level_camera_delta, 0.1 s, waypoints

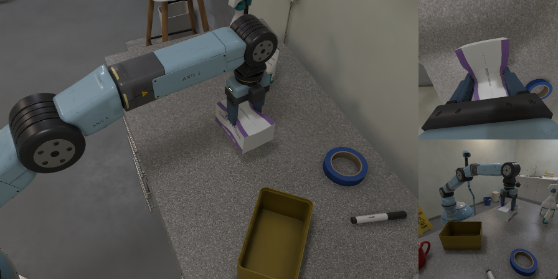R 86 720 673, 0 100 0, 87 0 50, 64. Camera 868, 0 77 63, 100 1 0

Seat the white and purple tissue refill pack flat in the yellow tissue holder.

R521470383500541500498
